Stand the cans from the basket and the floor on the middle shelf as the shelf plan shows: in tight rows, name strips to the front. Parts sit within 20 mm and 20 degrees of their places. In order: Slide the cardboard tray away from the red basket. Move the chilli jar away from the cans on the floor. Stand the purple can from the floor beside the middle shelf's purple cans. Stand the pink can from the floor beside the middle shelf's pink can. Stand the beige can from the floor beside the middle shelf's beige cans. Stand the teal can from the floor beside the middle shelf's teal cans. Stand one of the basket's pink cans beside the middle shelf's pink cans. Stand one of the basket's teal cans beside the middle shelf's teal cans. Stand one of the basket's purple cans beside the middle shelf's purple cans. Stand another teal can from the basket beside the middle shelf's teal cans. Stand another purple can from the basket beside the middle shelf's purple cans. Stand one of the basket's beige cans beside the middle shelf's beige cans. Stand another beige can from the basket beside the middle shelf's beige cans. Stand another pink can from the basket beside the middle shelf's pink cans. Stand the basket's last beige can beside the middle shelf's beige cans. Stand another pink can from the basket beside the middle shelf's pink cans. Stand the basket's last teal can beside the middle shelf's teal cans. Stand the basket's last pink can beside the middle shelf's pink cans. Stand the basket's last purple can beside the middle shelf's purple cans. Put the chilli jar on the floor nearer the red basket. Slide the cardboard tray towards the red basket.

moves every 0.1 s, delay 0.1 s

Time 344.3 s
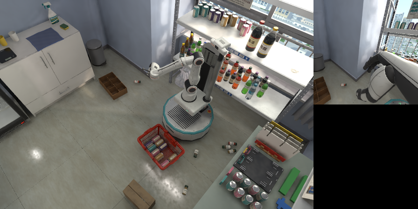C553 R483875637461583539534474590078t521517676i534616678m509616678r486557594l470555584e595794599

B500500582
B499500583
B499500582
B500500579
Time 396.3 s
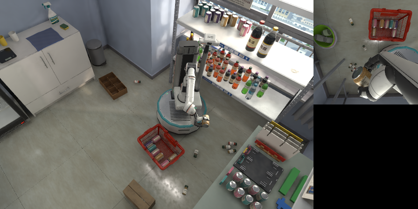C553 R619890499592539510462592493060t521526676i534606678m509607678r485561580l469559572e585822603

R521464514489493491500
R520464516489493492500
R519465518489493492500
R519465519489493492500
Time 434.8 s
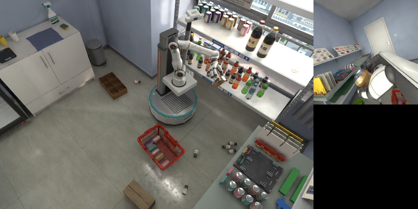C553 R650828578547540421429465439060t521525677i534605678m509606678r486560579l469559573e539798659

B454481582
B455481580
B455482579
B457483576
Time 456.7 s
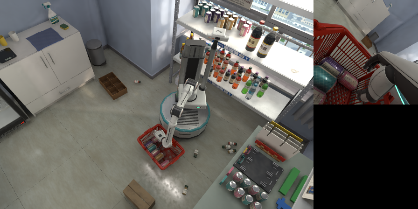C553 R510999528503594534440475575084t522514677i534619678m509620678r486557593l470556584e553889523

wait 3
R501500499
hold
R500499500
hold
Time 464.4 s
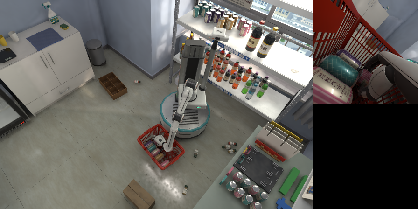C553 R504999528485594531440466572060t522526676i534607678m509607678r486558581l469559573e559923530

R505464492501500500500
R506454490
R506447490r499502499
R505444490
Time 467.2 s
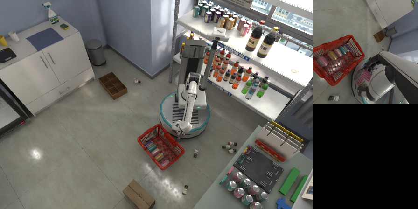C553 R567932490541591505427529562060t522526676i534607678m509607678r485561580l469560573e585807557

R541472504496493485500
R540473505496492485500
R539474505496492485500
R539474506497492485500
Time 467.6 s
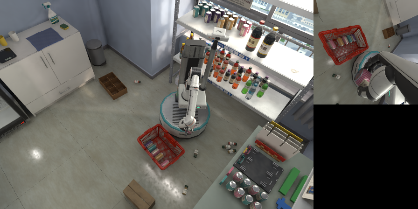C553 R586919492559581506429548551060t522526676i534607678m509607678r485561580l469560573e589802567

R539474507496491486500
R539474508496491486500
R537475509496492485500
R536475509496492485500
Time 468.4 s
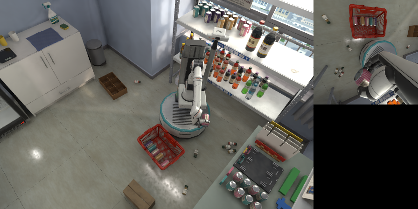C553 R621897500583553515445580525060t522527676i534607678m509608678r485561580l469560573e593796583

R532476512495492486500
R532475513495492486500
R530475514495491486500
R529476514495492486500
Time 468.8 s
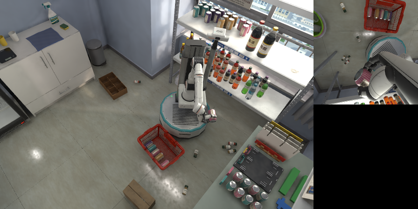C553 R636886506590537523459591511060t521527676i534607678m509608678r485561580l469560573e594795590

R528475515494492486500
R527475516494492486500
R525475516494492486500
R524475517494493486500
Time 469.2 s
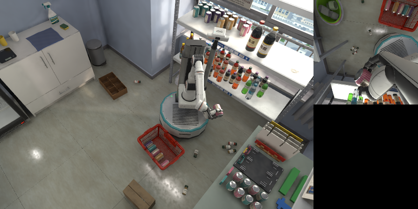C553 R648874513592522532478597498060t521527676i534607678m509608678r485561580l469560573e594795596

R522474517494493487500i498484497
R521474518493493487500
R520474518493493487500
R517475518494494488500
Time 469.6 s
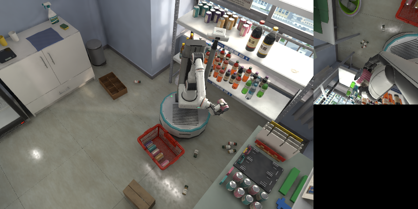C553 R658863521591508541498599486060t521527676i533607678m509608678r485561580l469560573e594794604

R512479514495496491500
R508486510496497494500
R503492505
R500497501500500498500
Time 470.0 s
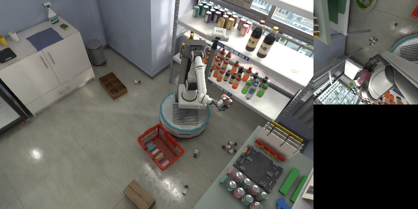C553 R664855527589501546510597478060t520527676i533607678m509608678r485561580l469560573e594795608

hold
hold
Rt504530494
hold
hold
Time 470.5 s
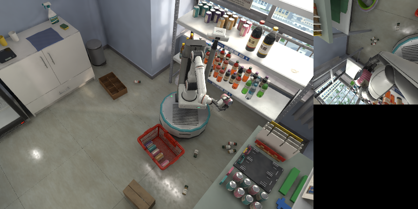C553 R663855527589500546511597478060t521527676i533607678m509608678r485561580l469560573e594795608

R499499501
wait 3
B498499502
B493495508
B486489517
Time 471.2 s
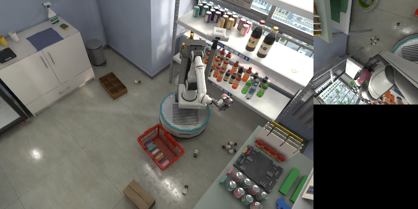C553 R664855529588500547512597479060t521527676i533608678m509608678r485561580l469560573e593795609

B479484526
B473479535
R499499501 B467473543
Rt505530494i498483497 B461468550
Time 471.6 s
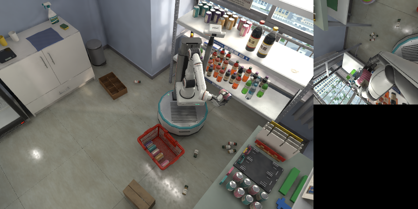C553 R664855548583500556514597480060t521527676i533607678m509608678r485561580l469560573e585795621

B457465556
B454462561
B451459565
B448456569
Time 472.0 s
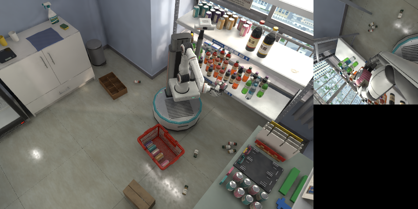C553 R659855583572500570517597483060t522527676i533608678m508608678r485561580l469560573e569795639

B447456569
B448456568
B448457569
B449457568
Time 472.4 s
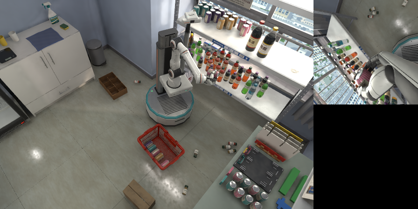C553 R646855620555500583521597487060t522527676i533608678m508608678r485561580l469560573e546795657

B452460563
B456463558
B460468552
B465472546
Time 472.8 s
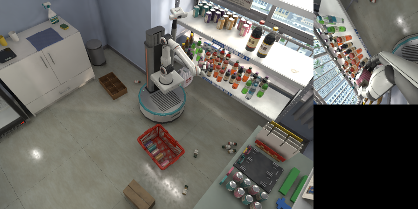C553 R628855650540500592523597490060t522527676i533608678m508608678r485561580l469560573e523795668

B471477538
B477482530
B484488520
Rt503530493m500484495 B491493511
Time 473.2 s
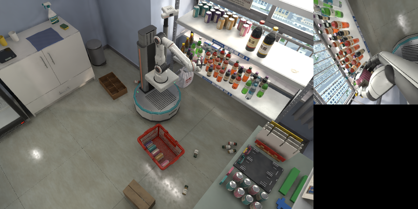C553 R617855663531500595524597493060t522527676i533608678m508608678r485561580l469560573e511795672

hold
hold
R500499500500499501500
hold
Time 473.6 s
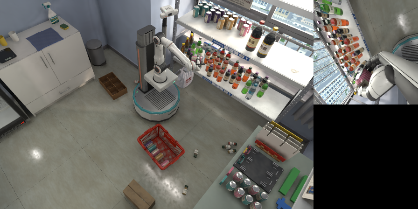C553 R617855664530500595523597493060t522527676i533608678m509608678r485561580l469560573e510795672

hold
hold
R504493498500499498500
R510486496500499495500
R516479493499498493500
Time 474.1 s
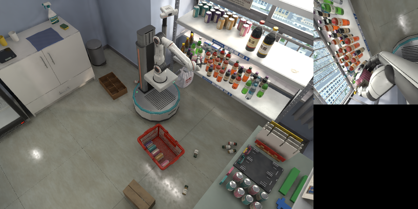C553 R619852664529499596526596493060t522527676i533608678m509608678r485561580l469560573e512795671

R518474492499497491500
R519471492500497489500
R519469491500497489500
R517469491500498489500
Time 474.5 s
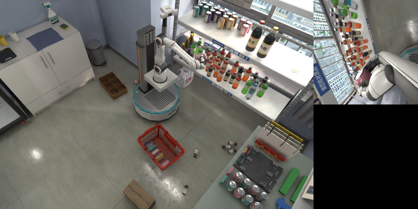C553 R627840660523497597541591493060t521527676i533608678m509608678r485561580l469560573e517794666

R516468491500498488500
R515468491500498488500
R513468492500497488500
R512467492500497487500
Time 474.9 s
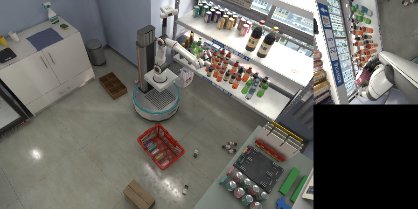C553 R634826656517495598557582494060t521527676i533607678m509608678r485561580l469560573e521795662

R511469492500498488500
R509469491500498488500
R508469492500497488500
R508469492500497487500
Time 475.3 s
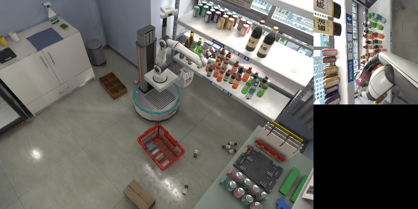C553 R638813653511494599572570496060t521527676i533607678m509608678r485561580l469560573e526796658

R507470493500497487500
R506470493500497488500
R505471494500498488500
R504472495500498488500
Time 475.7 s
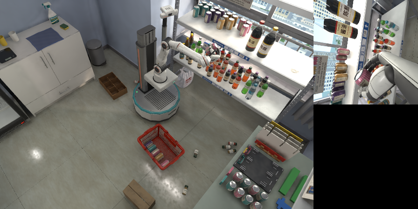C553 R641800649505495600584555499060t521527676i533607678m509608678r485561580l469560573e530797654

R504472495499497488500
R504474496499497488500
R503475497500497488500
R503476497499497488500
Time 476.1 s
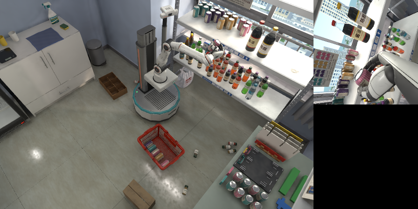C553 R643789648498497600592539503060t521527676i533607678m509607678r485561580l469560573e535799650

R503477498499498489500
R504479500499498489500
R504480501499497489500
R505481501499497490500
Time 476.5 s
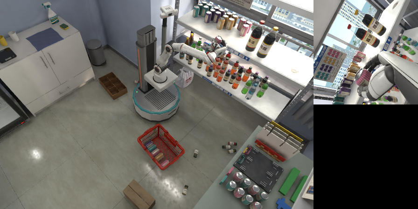C553 R645780647493502600597522507060t521527676i533607678m509607678r485561580l469560573e540801646

R505482503500498491500
R507484506499498491500
R509487507499498491500
R511489510499498492500t502530493i499484497m500485496
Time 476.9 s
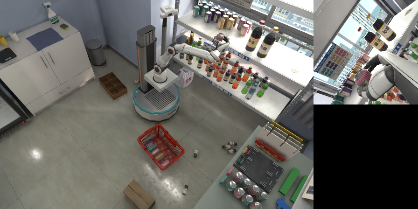C553 R649774649489506599599509511060t521526676i533607678m509607678r485561580l469560573e546804643

R514490512500499493500
R517492516500499495500
R520495519500499496500
R523498524500500497500
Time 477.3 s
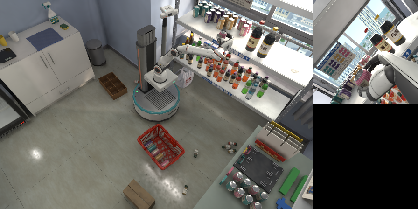C553 R657772656486509599599500514060t520526676i533607678m509607678r485561580l469560573e553807642

R526499528
R527500530
R529503530
R529505530
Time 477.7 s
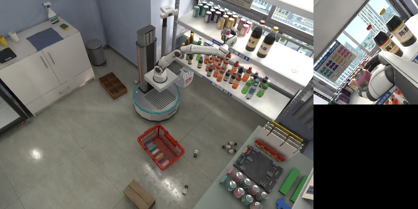C553 R670773669486509599599499514060t520526676i533607678m509607678r485561580l469560573e561811644

R529507531t504531493
R528509530
R526511528
R520509522
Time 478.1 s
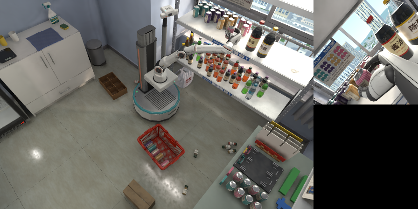C553 R683777681486509599599499514060t520526676i533607678m509607678r485561580l469560573e570816647

R514506515500501500500
R506502507
R501499502
hold
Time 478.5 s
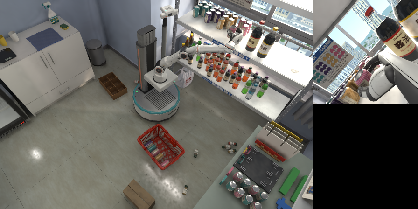C553 R687779686486509599599499514060t520526676i533607678m509607678r485561580l469560573e572818648

hold
Rt505531493
hold
R497498500
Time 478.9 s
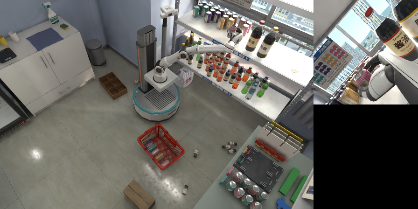C553 R687779686487509599599499513060t521526676i533607678m509607678r485561580l469560573e572818648

R497497501
hold
hold
hold
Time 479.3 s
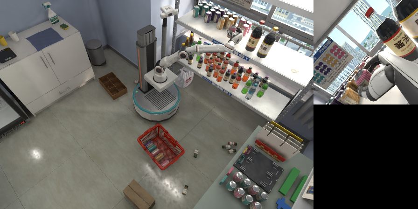C553 R687779686487509599599499513060t521526676i533607678m509607678r485561580l469560573e572818648

R502501508
R507505516500500499500
R511508524
R512508526501499499500
R511507525
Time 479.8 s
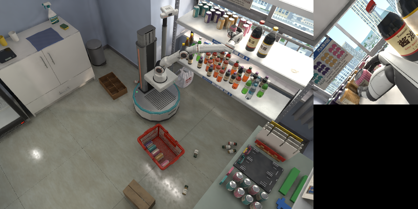C553 R691782693486509599599498514060t521526676i533607678m509607678r485561580l469560573e575820651

R510507521
R507506516
R505506512
R502505508
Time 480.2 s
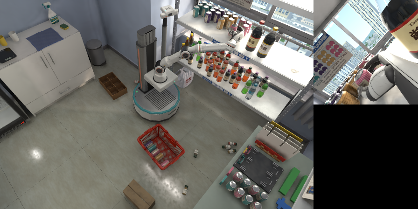C553 R696786702485509599599498515060t521526676i533607678m509607678r485561580l469560573e577821654

R501506505500500499500
R500505502
R499505502
R498502501
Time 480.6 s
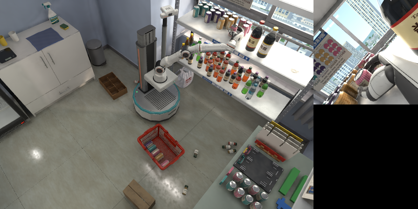C553 R697789704485509599599497515060t521526676i533607678m509607678r485561580l469560573e576820655

R498500500
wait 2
Rt501516498i499492499m500493499
R498498500t499500500i500499500m500499500
R498499500t500499500i500501500m500501500
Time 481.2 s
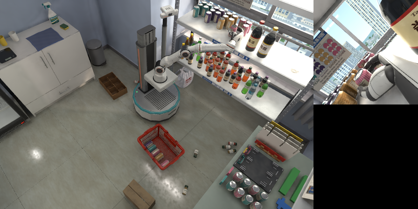C553 R697790704486509599599497515062t522524677i533608678m509608678r485561580l469560573e576820655

Rt500499500i500502500m500502500
Rt500499500i500502500m500502500
R499498500t500498500i500502500m500502500
R499497500t500493500i500506500m500505500r500497504l501497503
R499497499t499495500i500504500m500504500r501496505l500498504
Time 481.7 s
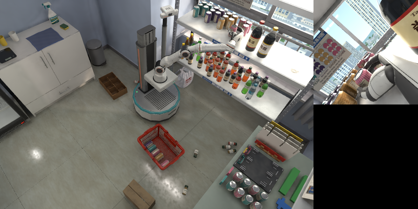C553 R697789704486509599599497515067t522523677i533611678m509611678r485561580l469560573e577821655

R500498491500500501500r500498509l501497508
R502500483499500502500r500499506l501499505
R502500479499502503500
R500499482499504502500t500504500i500497500m500497500r500500506l501499505
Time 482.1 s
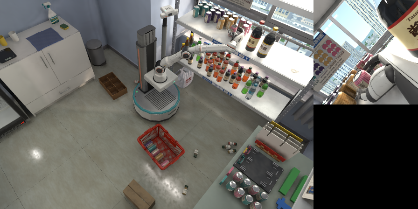C553 R698790699486509599599500514075t521518677i533615678m509614678r486557589l469556580e579824652

R496498488498507500500t500510500i500492500m500491500r500500505
R494499493497510500500t500512500i500488500m500488500
R491499497497512500500t500511500i500488500m500488500
R490500497496513500500t500502500i500498500m500498500
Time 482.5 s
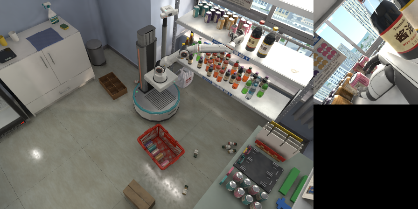C553 R698790694498511599600501502055t521528677i534605678m509604678r486557594l470555585e567812654

R489501499495515500500t501512498i500495499m500494498r500500497l500501497
R488501500495517500500t500502500i500498500m500498500r500500501l500501500
R487500502495517501500t500505499i500495499m500496499r500500499l500500499
R488500502494517502500t501513497i499491498m499492498r500500497l501500498
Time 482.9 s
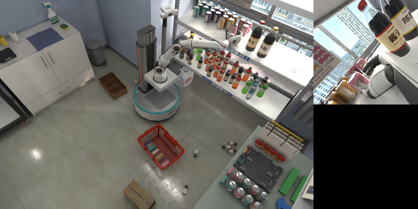C553 R695791693521517596598501479042t522536676i533599678m509599677r486557593l470556584e547801661

R488501503494517502500t499498500i500500501m500501500r500500501l501500501
R488501503495516501500t499495501i500503501r500500502
R489500504495515501500
R491500505496514502500
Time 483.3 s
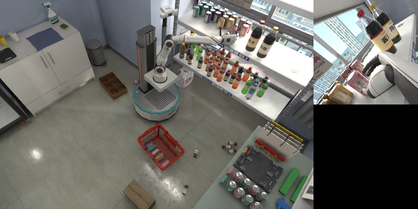C553 R691792694543523587590501455042t521536676i533598678m509599677r486557594l470556585e530796666

R493500504497511502500
R494500504497509502500
R496500503497508501500
R496498504498507501500
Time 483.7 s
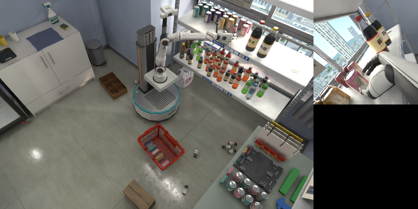C553 R689793695556528578581501441044t521534676i533599678m509599677r486557594l470556585e523795667

R497499503499506501500
R497499503499505501500
R497500503498504501500
R498499503498505501500
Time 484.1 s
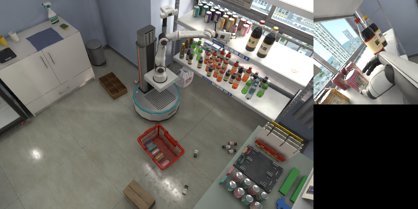C553 R689793696563530572575500434044t521534676i533599678m509599677r486557594l470556585e520795668

R499500503499505501500
R498499503499504501500
R498500502499504501500
R498499502499505500500
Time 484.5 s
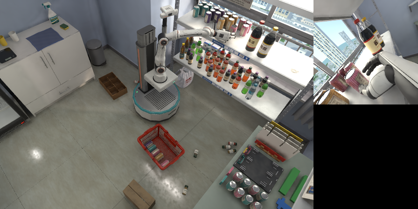C553 R689793697567533567571500429044t521534676i533599678m509599677r486557594l470556585e519795668

R498500503499505500500
R498499503500504501500
R498500503500504501500
R499499503499504501500
